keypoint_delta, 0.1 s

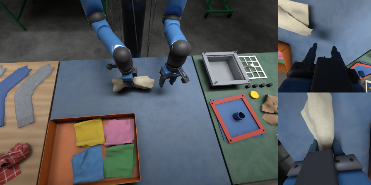R -11 640 337, 16 99 0, -2 0 -100, 45. L 182 599 310, -1 99 -16, 96 5 28, 51. Base. Camera 704, 5 92 39, 100 -6 0

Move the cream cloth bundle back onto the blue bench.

R510513508498501497502501506 L501511511504499505501502514
